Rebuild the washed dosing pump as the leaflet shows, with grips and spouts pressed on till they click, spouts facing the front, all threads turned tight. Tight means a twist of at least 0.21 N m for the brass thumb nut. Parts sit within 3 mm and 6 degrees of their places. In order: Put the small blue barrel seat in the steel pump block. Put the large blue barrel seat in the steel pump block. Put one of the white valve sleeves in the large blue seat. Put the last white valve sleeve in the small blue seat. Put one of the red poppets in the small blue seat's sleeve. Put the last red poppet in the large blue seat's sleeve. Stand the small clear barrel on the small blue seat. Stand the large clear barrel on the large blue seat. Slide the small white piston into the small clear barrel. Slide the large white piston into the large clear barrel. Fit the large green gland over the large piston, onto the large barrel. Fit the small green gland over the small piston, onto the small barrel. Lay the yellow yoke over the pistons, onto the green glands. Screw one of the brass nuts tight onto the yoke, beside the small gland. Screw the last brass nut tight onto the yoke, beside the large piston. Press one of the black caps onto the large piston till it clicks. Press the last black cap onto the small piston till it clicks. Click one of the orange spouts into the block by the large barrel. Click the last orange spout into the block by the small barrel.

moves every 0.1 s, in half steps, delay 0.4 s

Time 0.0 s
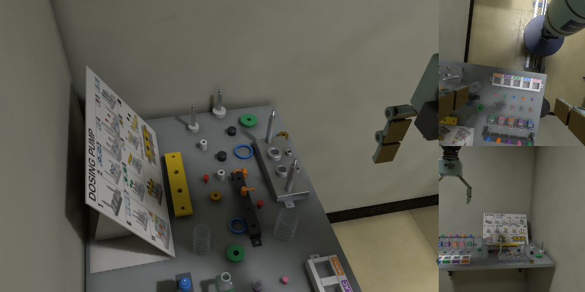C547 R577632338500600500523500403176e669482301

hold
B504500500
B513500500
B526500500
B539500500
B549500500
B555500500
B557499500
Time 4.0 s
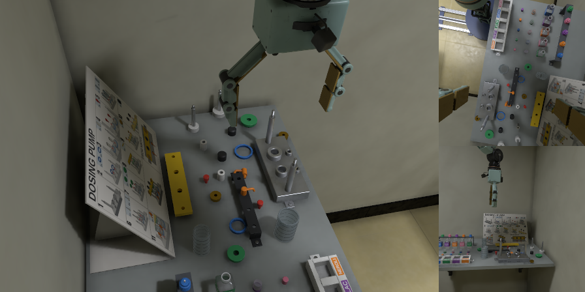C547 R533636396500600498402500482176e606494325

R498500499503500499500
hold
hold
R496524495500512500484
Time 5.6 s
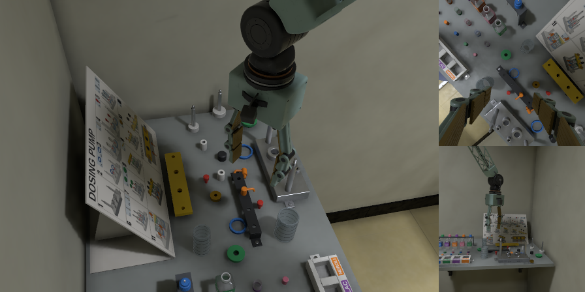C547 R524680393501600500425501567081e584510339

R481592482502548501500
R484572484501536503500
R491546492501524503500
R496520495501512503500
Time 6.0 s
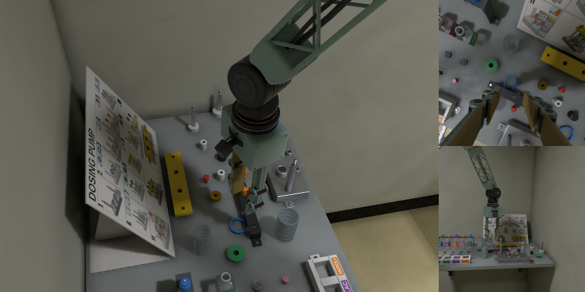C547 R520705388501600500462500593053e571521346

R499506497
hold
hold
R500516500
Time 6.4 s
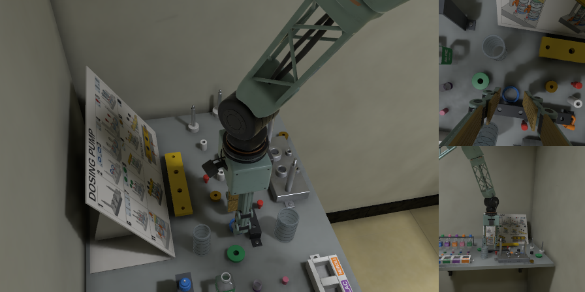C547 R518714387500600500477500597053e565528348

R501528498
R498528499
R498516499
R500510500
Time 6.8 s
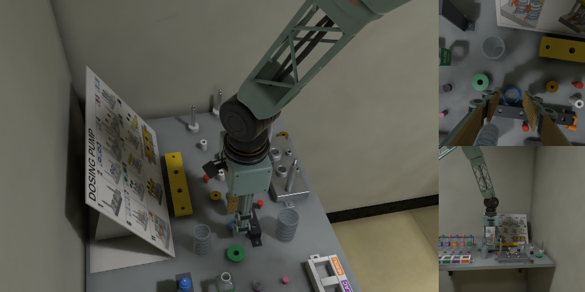C547 R518716387500600500477500597053e564529349

hold
hold
R500498500500500500485
hold
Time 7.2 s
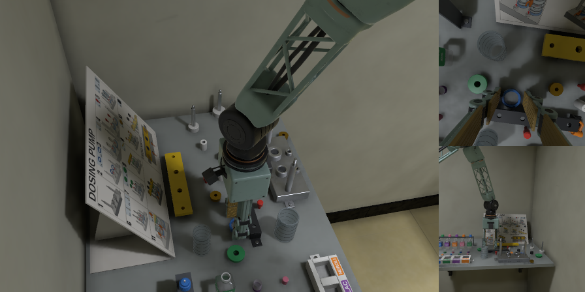C547 R518720387500600500477500597053e562532351

hold
hold
hold
hold
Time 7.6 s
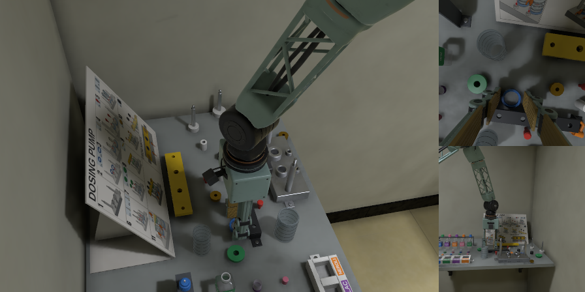C547 R518720387500600500477500597043e562532351

R500500500500500500495
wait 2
R496500499
R492498497
R492498497
R498496499
R500482500
R500458500
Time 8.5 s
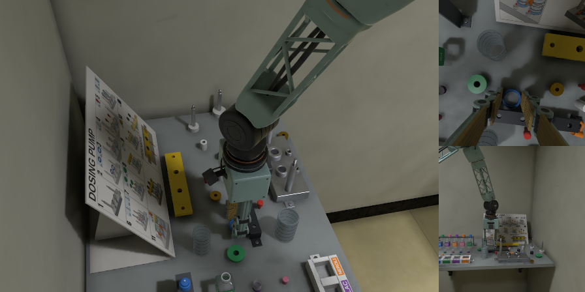C547 R517719386500600500477500597043e562532350

R502430501
R505414506498496499500
R521412526498486499500
R536422547498474499500
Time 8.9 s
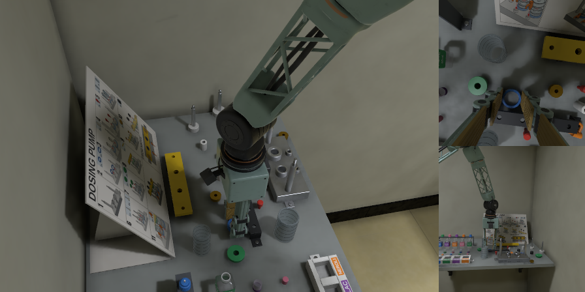C547 R516715386499600500477499597043e564529348

R545428558498468499500
R548430560499466497500
R548430560501466498500
R548430560501466498500
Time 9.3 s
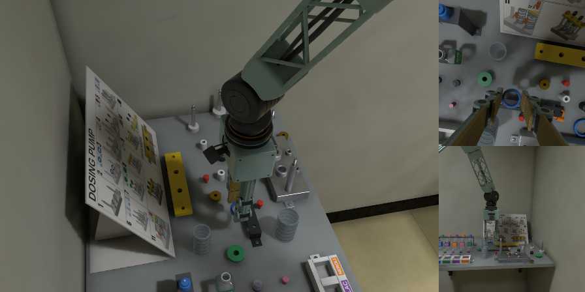C547 R521697391499600500467500594043e575518345

R548430560502464497500
R550434561502464497500
R552446565502462497500
R554466569499462497500
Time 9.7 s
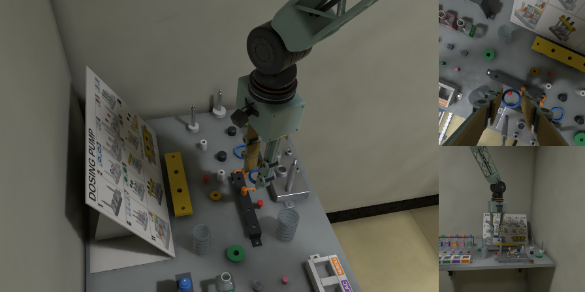C547 R531681404498600499443499582043e589511346

R543520554499470497500
R528572536501480498500
R514602522504488498500
R509604511504494498500
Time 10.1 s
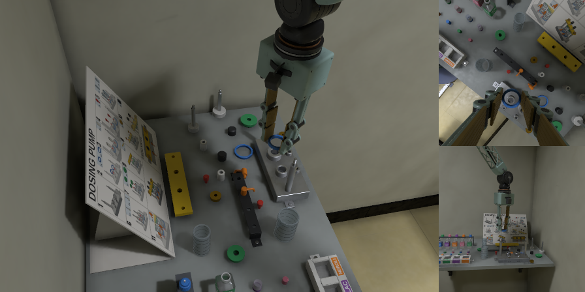C547 R543669418499600499422499562043e599507348

R505602503
R502596501504498501500
R500576500
R501552498502500501500
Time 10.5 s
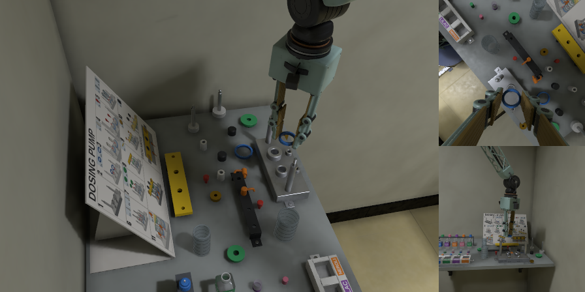C547 R547684424500600498416501554043e595516360

R500524500
hold
hold
hold
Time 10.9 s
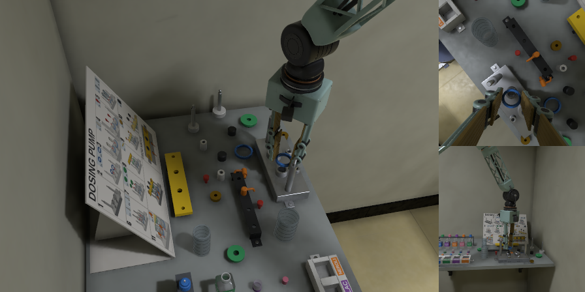C547 R547703424500600500415500553043e589525367

R501510498
R501516498
R500518500
R500516500
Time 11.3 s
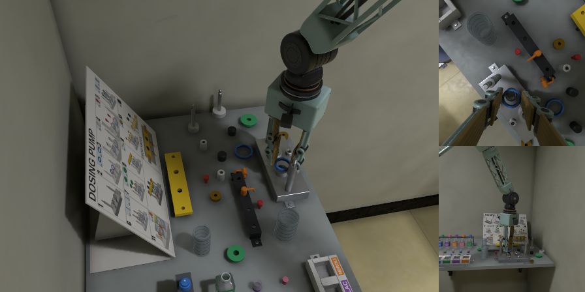C547 R547704424500600500415500553043e589525367

R500518500
R500518500
R500518500
R500516500
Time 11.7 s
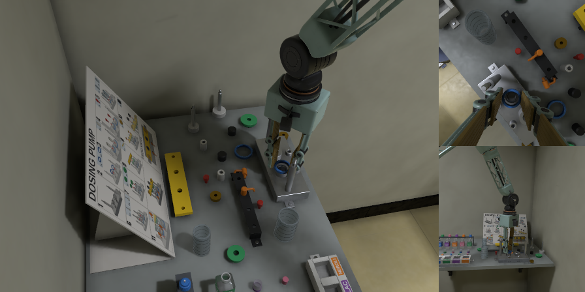C547 R547708424500600500415500553043e588527369

R500516500
hold
hold
hold
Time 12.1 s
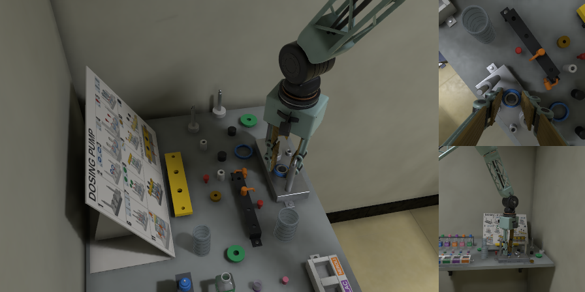C547 R547711424500600500415500553043e587529370

R500500500500500500510
R500500500500500500508
R500500500
hold
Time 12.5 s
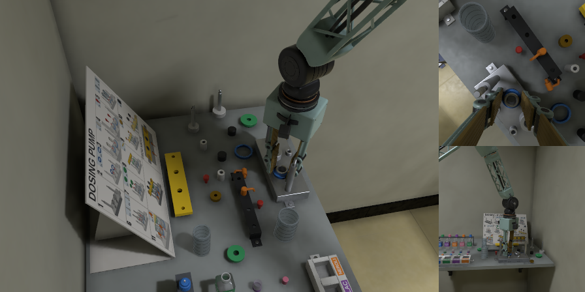C547 R547712424500600500415500553043e586530371

hold
hold
R500480500
R498462503500502500506
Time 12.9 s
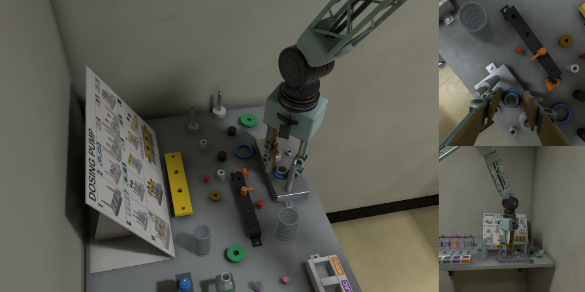C547 R547712424500600500415500553051e586530371

R482452519500512500500
R463462540500522500514
R449480557498532499500
R441498564498538499507
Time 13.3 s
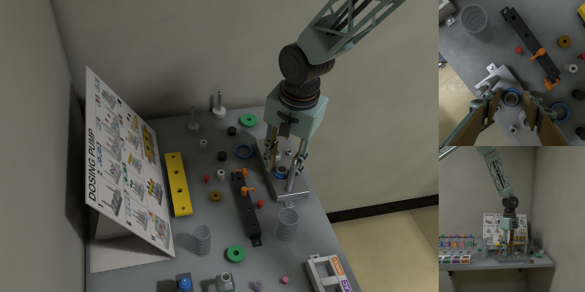C547 R547708424500600500415499553051e588527369

R435512569500540500500
R437516566502538501500
R447532556503532502500
R457550545503526502500
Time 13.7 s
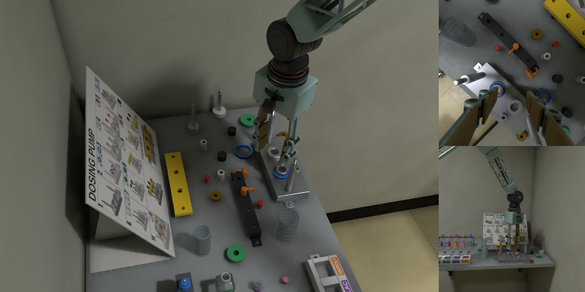C547 R537703435501600499429501571068e585531371

R472550530503516502500
R484536516505508503500
R494518505
hold
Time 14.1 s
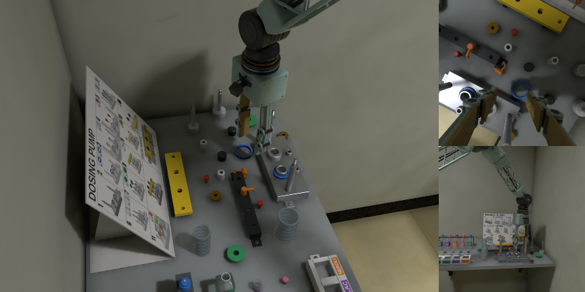C547 R526709448502600498449502586068e577545379

hold
hold
R500516500
R501530498
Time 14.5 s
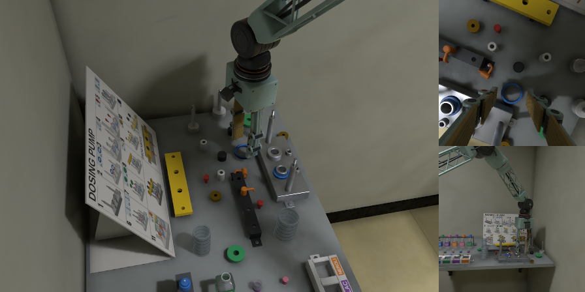C547 R524714450501600500453500588068e575548381

R498532499
R498518499
R500508500
hold
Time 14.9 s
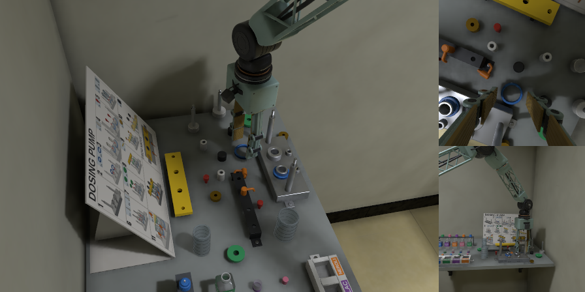C547 R524717449500600500452500588068e575550382

hold
R500500500500502500481
R500500500
hold
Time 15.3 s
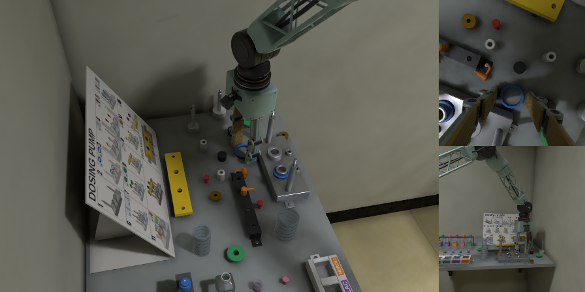C547 R524720449500600500452500588068e574551383

hold
hold
hold
R500500500500500500495
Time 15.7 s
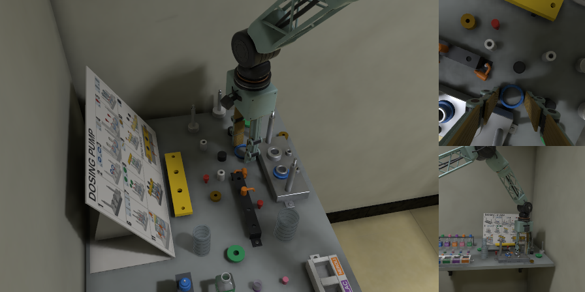C547 R524720449500600500453500588053e574551383

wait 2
R500480500
R501460498500498500500
R511434495500492500500
R520424492500484500500
R544434482498470499500
R561460474497456498500
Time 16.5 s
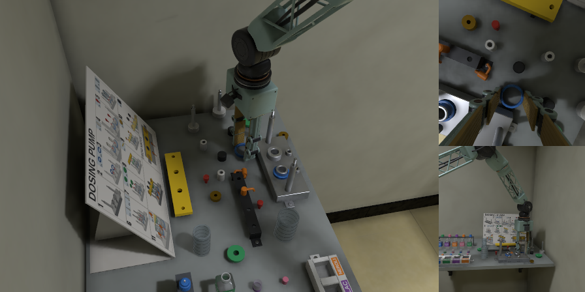C547 R524714449500600501452499588053e575549381

R568488472497450498500
R565502472497454498500
R552514477497464498500
R533516487498476496500
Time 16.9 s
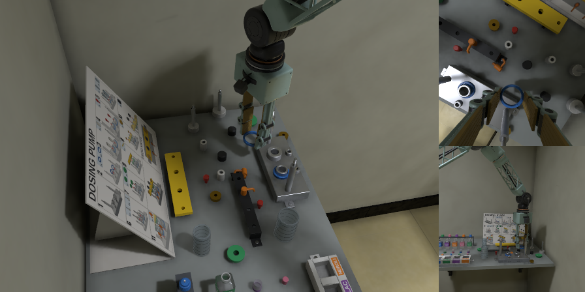C547 R533702446499600501434498575053e583536376

R516512494499488497500
hold
hold
hold
